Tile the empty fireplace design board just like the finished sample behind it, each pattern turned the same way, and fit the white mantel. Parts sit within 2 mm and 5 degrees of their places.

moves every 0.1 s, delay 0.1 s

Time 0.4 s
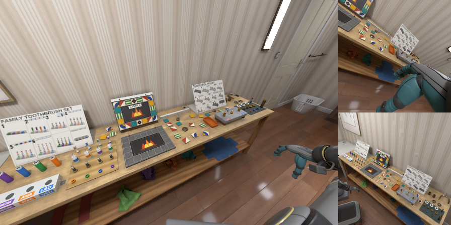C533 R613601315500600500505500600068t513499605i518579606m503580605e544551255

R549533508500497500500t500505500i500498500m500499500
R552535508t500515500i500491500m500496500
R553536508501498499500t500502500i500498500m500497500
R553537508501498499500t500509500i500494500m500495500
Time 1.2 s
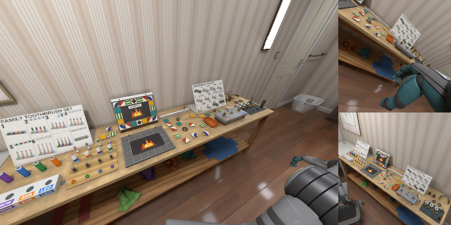C533 R649626320500600501498499600052t513507605i518572606m503572605e578565275

R538526506501498500500
R529520505
R518512504
hold
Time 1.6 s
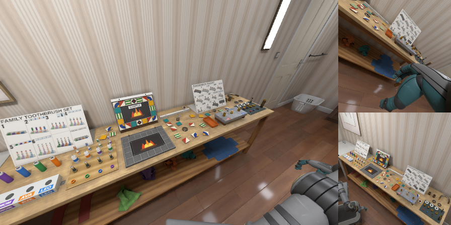C533 R660633322499600502496498600053t513507605i518572606m503572605e588575277

R503501501
hold
hold
hold
B503502504
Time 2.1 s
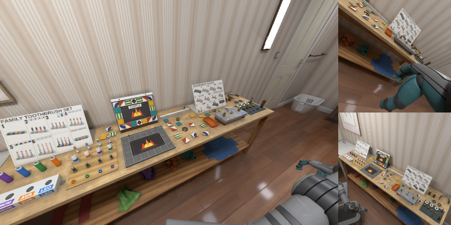C533 R661634322500600502496498600053t513507605i518572606m503572605e590577278

B510508513
B519516526
B528525539
B535532551
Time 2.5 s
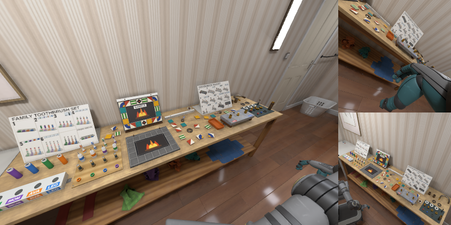C533 R653636330499600502493498600053t513507605i518572606m503572605e583579284

B541538560
B545542566
B548544570
B548545571
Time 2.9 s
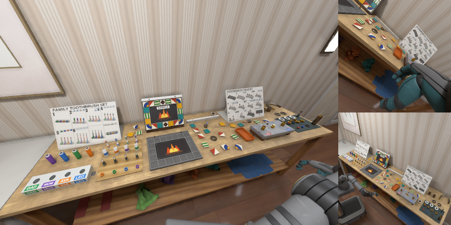C533 R655634331499600502491498600053t513507605i518572606m503572605e586577283

B547544569
B544541564
B539536557
B533529548
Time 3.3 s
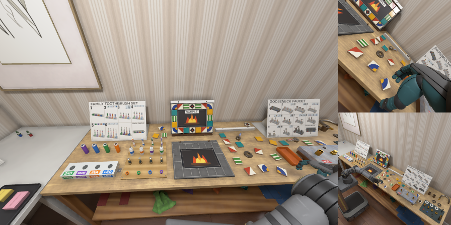C534 R660636324500600502495498600053t513507605i518572606m503572605e592579275

B525522536
B516514523
hold
hold
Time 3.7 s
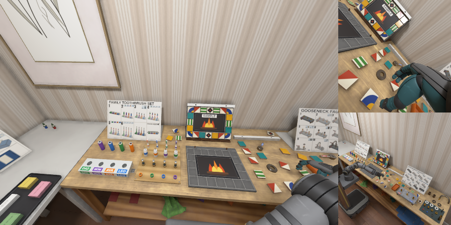C534 R662636319500600502497498600053t513507605i518572606m503572605e592579273

hold
R500502500 B501501501
R499509501e500509500
R499518501e500518500
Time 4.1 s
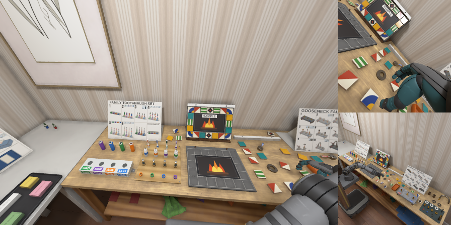C534 R662637319500600502497498600053t513507605i518572606m503572605e591579275

R500526501e500525500
R500528500e500526500
R500526501e500526500
R500520500e499524500
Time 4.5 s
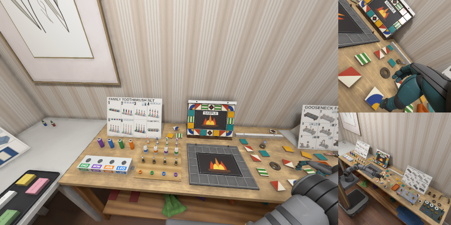C533 R658635324500600502497498600053t513507605i518572606m503572605e587577280

hold
hold
hold
hold
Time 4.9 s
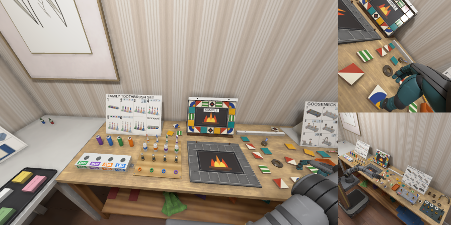C534 R659637326500600502497498600053t513507605i518572606m503572605e588580281

hold
R500502501
R502510501
R504519502500501500500
R504523502
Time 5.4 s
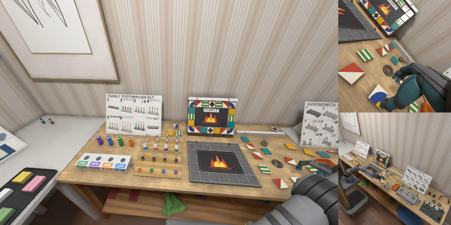C534 R660635319500600502497498600053t513507605i518572606m503572605e589577275

R503521501
R501513500
hold
hold
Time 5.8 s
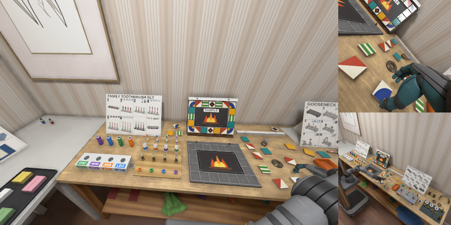C534 R661642320500600502498498600053t513507605i518572606m503572605e590580276

hold
R500505501499500499500
R500511501
R500516501
R500516500
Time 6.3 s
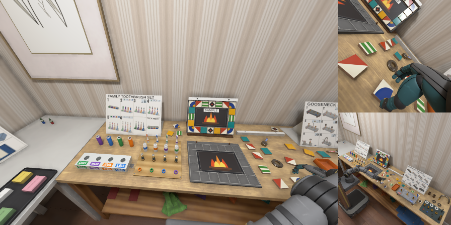C534 R661644320500600501498499600053t513507605i518572606m503572605e590580276

R500514500
R500511500t500502500i500499500m500497500
Rt500507500i500493500m500495500
R500503500t500509500i500490500m500495500
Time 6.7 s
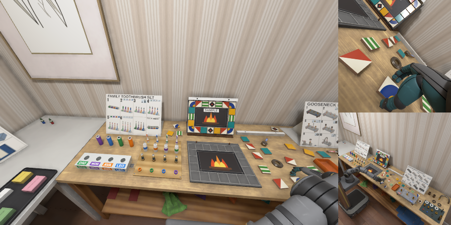C534 R661649320500600501498499600051t513507605i518572606m504571605e591582277

Rt500504500i500495500m500495500
Rt500499500m500495500
R499500501t500503499i500496499m500499499
Rt501511498i500492498m500498499
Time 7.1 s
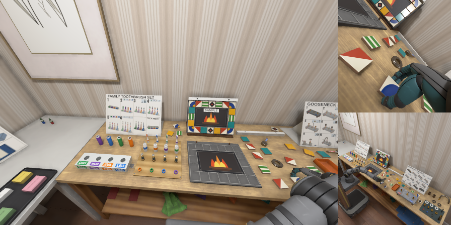C534 R662650320500600501498499600042t512511605i518566606m504566606e592582276

Rt501519497i500488498m500497499
R500497500m500496499
R499485500t502519497i499487498m500494499
R496471500500499500500t502518497
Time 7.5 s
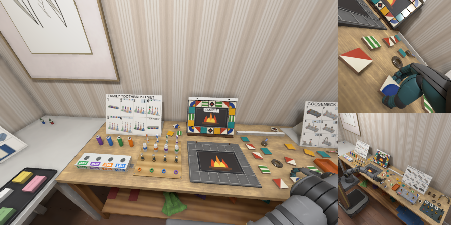C534 R661650320500600501498499600039t512514604i518565605m504566605e591581277

R482461502500496500500
R465459503500491500500
R448467504500485500500
R438478504500480500500
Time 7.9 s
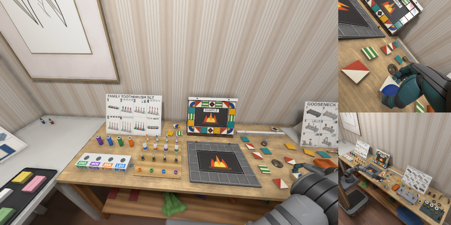C534 R656638320501600501494499600039t513513605i518564605m503565605e586575276

R433489504500477501500
R432495504499476501500
R431498505499476501500
R430500504500476501500
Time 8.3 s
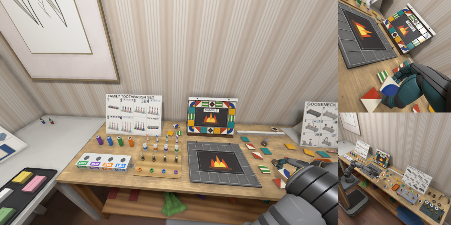C534 R631632321500600501466499594039t513513605i517564605m503565605e571561272

R430500504500475501500
R430500504500475501500
R431500505499475501500
R431501505499475501500
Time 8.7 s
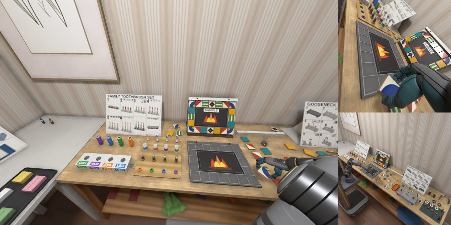C534 R610632322500600502443498582039t513513605i517564605m503565605e563557269

R431500505500475501500
R431500504500475500500
R431500504500476500500
R431500504499476501500
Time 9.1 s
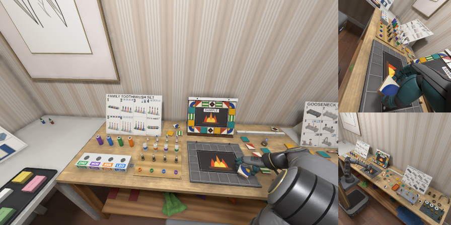C534 R586632324499600501421499562039t513513605i517564605m503565605e553553266

R432500504499476501500
R432500504500476501500
R432502504500476501500
R432505504500477501500
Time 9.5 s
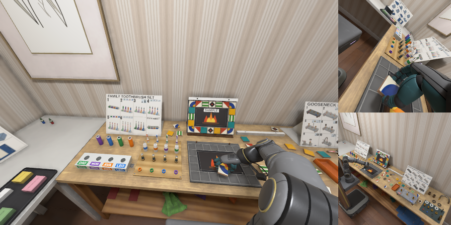C534 R562633325499600500407499536039t513513605i517564605m503565605e546552262

R437511504500480501500
R445517503500485501500
R462521502500491501500
R477522501
